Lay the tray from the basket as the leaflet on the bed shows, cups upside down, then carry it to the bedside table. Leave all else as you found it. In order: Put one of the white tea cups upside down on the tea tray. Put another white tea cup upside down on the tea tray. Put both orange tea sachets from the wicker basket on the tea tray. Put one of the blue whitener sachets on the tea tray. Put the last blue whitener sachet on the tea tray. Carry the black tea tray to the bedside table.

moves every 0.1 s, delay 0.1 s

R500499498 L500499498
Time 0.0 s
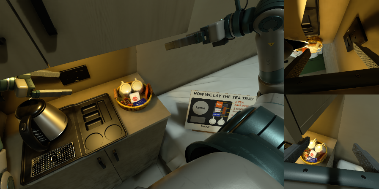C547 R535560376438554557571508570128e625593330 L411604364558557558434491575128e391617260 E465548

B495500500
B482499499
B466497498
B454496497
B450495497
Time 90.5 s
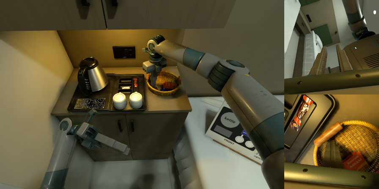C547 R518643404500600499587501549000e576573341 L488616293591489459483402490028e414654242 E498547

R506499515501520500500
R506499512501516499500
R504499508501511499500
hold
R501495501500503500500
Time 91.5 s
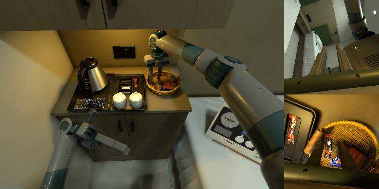C547 R521637409500600500597500526042e573570342 L488616293591489459483402490028e414654242 E498547

R506491488
R505494491
hold
hold
hold
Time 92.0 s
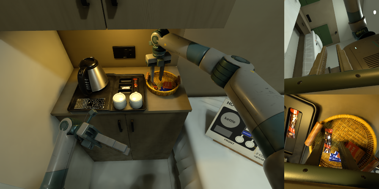C547 R522635407500600500596500527042e577569341 L488616293591489459483402490028e414654242 E498547

R497505497500499500492
R495512494500497500500
R494517493500496500500
R494518493
R496516495
R498513496
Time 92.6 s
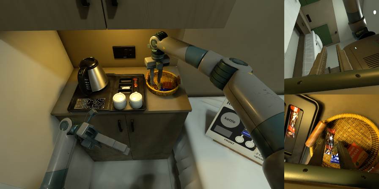C547 R521640405500600500595500530034e577572341 L488616293591489459483402490028e414654242 E498547

hold
hold
hold
R500499499501499501483
hold
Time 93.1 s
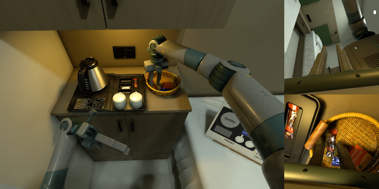C547 R520643404500600500595500531034e577574341 L488616293591489459483402490028e414654242 E498547

hold
R501499499500500500500
R501498499
R501493499
R501487499501501500500
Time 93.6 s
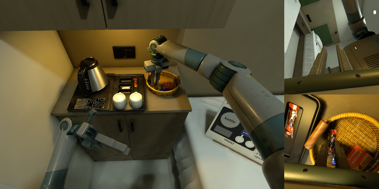C547 R520643404500600500595500531017e577574341 L488616293591489459483402490028e414654242 E498547

R502483500504502501500
R503482500507503502500
R505480501512505503500
R506478501515507504500
R507475501517508504500
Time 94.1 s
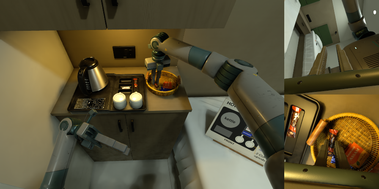C547 R521638405498600507596500528017e582572340 L488616293591489459483402490028e414654242 E498547

R506475500516507505500e532501491
R505478500514506504500e525503492
R504483500511505503500
R503489500
hold
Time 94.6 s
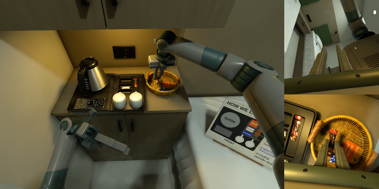C547 R523629406495596528598500519017e595572337 L488615293591489459483402490028e414654242 E498547

hold
hold
R493492494502503500500
R486486488504505500500
R476479482506507500500
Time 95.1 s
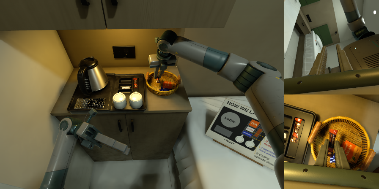C547 R523627405495595531599500516017e596572336 L488615293591489459483402490028e414654242 E498547

R469478479507508500500
R462482478506508501500
R458489479505507501500
R456497480501505501500
R457503482498503500500
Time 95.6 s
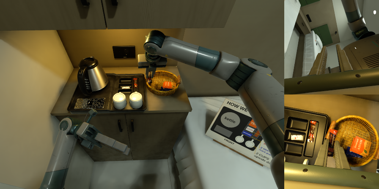C547 R509620398498592539600500506017e590571339 L488615293591489459483402490028e414654242 E498547

R464507486495501500500
R472510490491501500500
R479513494487500500500
R484516497483500500500
R486517498482500500500
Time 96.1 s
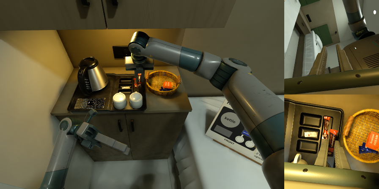C547 R497624393499596529600500504017e576572341 L489615293591489459483402490028e414654242 E498547

R488517498482500500500
R490516498485500500500
R493516498488500500500
R496517498493500500500
R498518499
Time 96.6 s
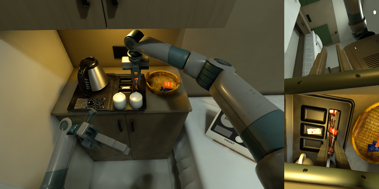C547 R492632393499600506600500504017e563573342 L489615293591489459483402490028e414654242 E498547

R499518499499500500500
R500516499
R500511499
R501506499
hold
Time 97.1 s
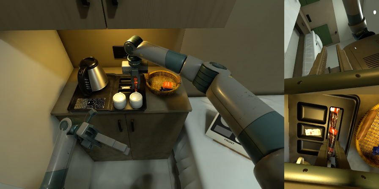C547 R492638393499600505600500504017e562576341 L489615293591489459483402490028e414654242 E498547

hold
hold
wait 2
R501499499500500500511
hold
hold
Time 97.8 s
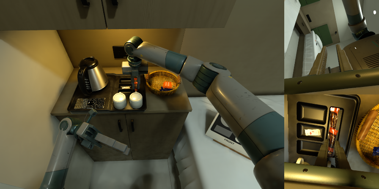C547 R492638393499600505600500504022e562576341 L489615293591489459483402490028e414654242 E498547

hold
R500498499
R500492499
R500483499
R501478499502499500500
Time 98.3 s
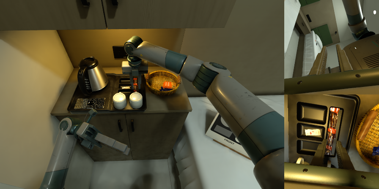C547 R492637393500600505600500504028e562576341 L489615293591489459483402490028e414654242 E498547

R502478499503497499500
R503480500506494499500
R503482501509491498500
R504483503513488498500
R504482503516486497500
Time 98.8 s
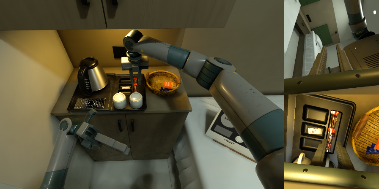C547 R492629393500599513599498511028e565572342 L489615293591489459483402490028e414654242 E498547

R505480504517484497500
R506479504517483497532
R512482506515482496500
R518486508511481495500
R527490512507479494500
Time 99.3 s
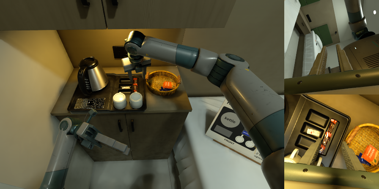C547 R495622396499594534594489531060e573568342 L489615293591489459483402490028e414654242 E498547

R535493515503477492500
R540495516500476491500
R542496516499476491500
R542497516499476491500
R542497517499476491500
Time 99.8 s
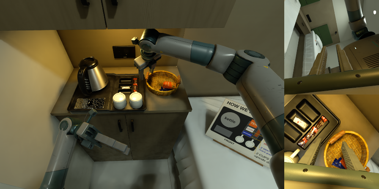C547 R508620402498593537578478559060e585564341 L488615293591489460483402490028e414654242 E498547

R542500515497476491500
R541503513494477492500
R539509508491478493500
R537514505488479494500
R534517501485480495500
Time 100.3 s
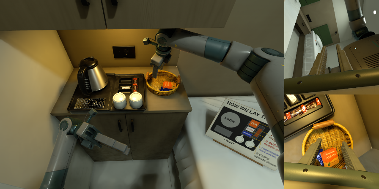C547 R525622408498595530552476582060e595561338 L488615293591489460483402490028e414654242 E498547

R533519500483480496500
R532519499483481496500
R531518499484482497500
R526514498487485497500
R520511498490489498500
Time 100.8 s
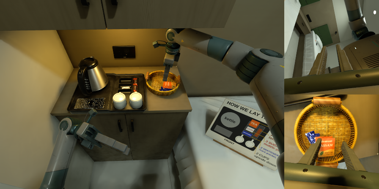C547 R538629408498600507528494596060e595562338 L488615293591489460483402490028e414654242 E498547

R513506498494493498500
hold
hold
hold
hold
R500499499500500500460
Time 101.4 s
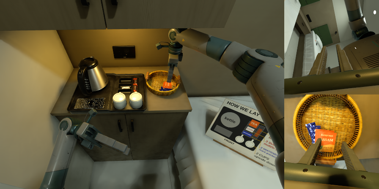C547 R542632408500600500520500598060e592562339 L488615293591489459483402490028e414654242 E498547

R500499499500500500460
R500499499500500500460
R500499499500500500480
hold
hold
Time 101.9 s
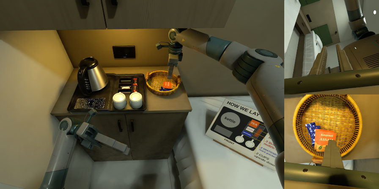C547 R542632408500600499520501598000e592562339 L488615293591489459483402490028e414654242 E498547

R501502500
R503510505
R506517510501500499500
R507522513
R507522512
R505519507
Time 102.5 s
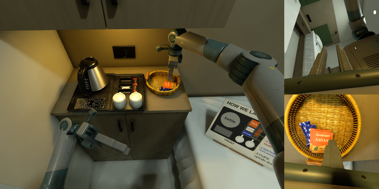C547 R544637411500600500519500598000e590564339 L488615293591489460483402490028e414654242 E498547

R503515503
hold
R498504502
R492500507
R486500511
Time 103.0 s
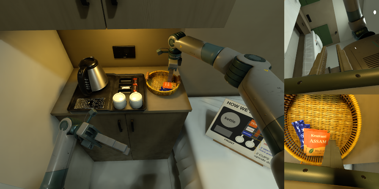C547 R544642413500600500519500598000e588567340 L488615293591489459483402490028e414654242 E498547

R480499512
R476499510
R474499508
R474499506
R473499506
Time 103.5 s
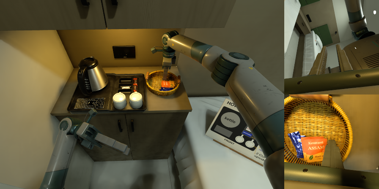C547 R535642418500600500520500598000e574567342 L488615293591489459483402490028e414654242 E498547

R474499505
R474499505
R479499504
R486498502
R494496500
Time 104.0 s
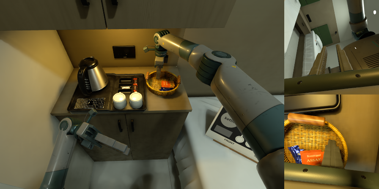C547 R526643420500600500520500598000e563566343 L489615293591489459483402490028e414654242 E498547

R498489499
R500483497
R500481494
R500484488
R500488481
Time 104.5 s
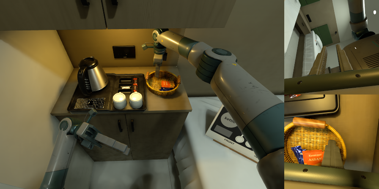C547 R525638420501600500520499598000e562564343 L488615293591489459483402490028e414654242 E498547

R500491475500500500540
R500493473500500500540
R500494476499500500540
R500496484499500500540
hold
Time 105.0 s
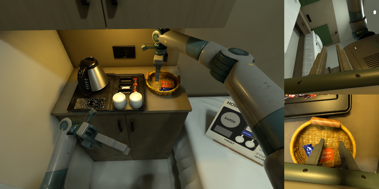C547 R524635411501600501520499598072e575563343 L488615293591489459483402490028e414654242 E498547

hold
R500499498
hold
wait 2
R512499496497497501460
R524499492494494502460
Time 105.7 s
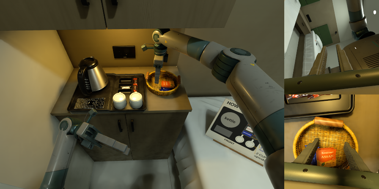C547 R524635410501600500519500598073e576563343 L488615293591489459483402490028e414654242 E498547

R535501489491492503460
R539503488490492503467
R536507489490492502500
R529510490491494501500
R519513493
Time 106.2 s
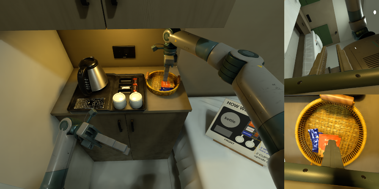C547 R537636407498599488509512599000e581564341 L488615293591489460483402490028e414654242 E498547

R510513495496498500500
R504509497
R501505499
R499501504
R497500510
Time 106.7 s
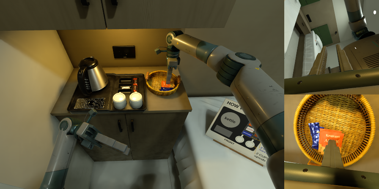C547 R541641406498599483506517598000e580567341 L488615293591489459483402490028e414654242 E498547

R496500512501500500500
R495500512502500500500
R497500508505500499500
R498500504508500499500
R499500501511500499500
